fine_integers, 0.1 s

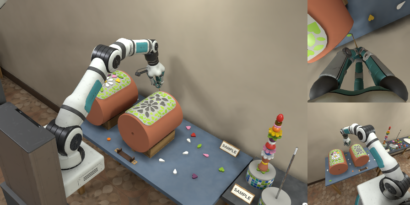R 785 123 211, 19 -14 -97, 98 13 18, 0, tips 0 -8 147, 9 -2 151, 6 4 149, -2 4 149, -6 -2 146. Base. Camera -465 -842 1298, 62 49 -61, 65 -76 4
78486,12296,21108,19255,21675,335,0,0,-814,14727,862,-239,15085,577,435,14947,-175,439,14949,-562,-227,14603,0,0,0

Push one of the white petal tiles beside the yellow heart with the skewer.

79348,10700,21372,22402,17945,446,818,100,507,13925,-1021,691,13982,-570,-1268,13669,525,-1261,13949,937,-27,13603,-4,-2,0
